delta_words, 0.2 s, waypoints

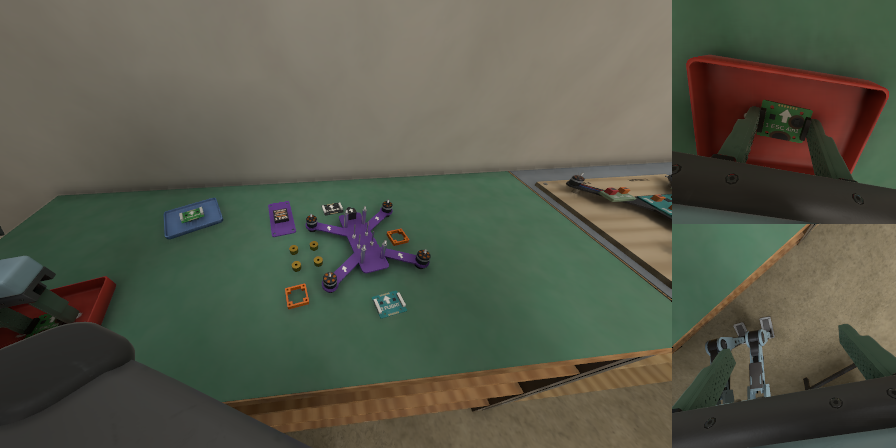R 394 173 20, 0 100 0, 95 0 -33, 110. L -471 363 156, 0 100 0, 96 0 27, 50. Base. Head 19 44. Camera 379, 0 69 72, 100 0 0

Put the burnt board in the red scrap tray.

R right 0 L right 0 ccw 1 open 11 B500500500
